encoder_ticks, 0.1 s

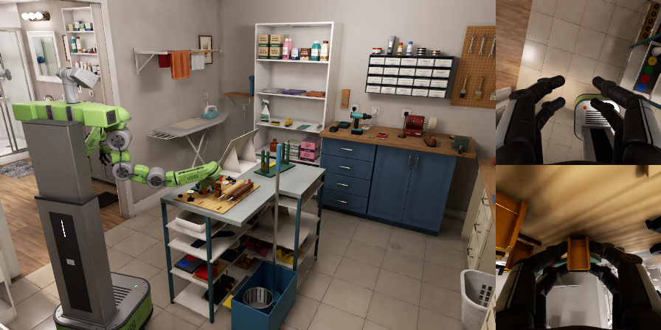R joints 64 0 57 45 96 -140 -130, 410 -507 40, 49 44 -75, -67 74 0, 23, tips 18 -19 146, 18 20 146, -18 20 146, -18 -19 146. L joints 1 -33 85 72 126 140 -145, 484 201 119, 26 0 -97, 0 -100 0, 38, tips 18 27 147, 18 -27 147, -18 -28 147, -18 27 147. Torso joints 669. Base. Camera -1293 -1238 896, 90 24 -35, 26 -97 1
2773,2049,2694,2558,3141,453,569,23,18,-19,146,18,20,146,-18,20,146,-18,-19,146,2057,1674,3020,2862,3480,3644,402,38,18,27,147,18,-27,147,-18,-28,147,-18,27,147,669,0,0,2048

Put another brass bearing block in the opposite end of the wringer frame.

2774,2040,2742,2542,3173,418,612,8,18,0,137,18,-9,132,-18,-8,133,-18,9,133,2057,1674,3020,2863,3481,3644,401,38,18,27,147,18,-26,147,-18,-28,147,-18,27,147,669,0,0,2048
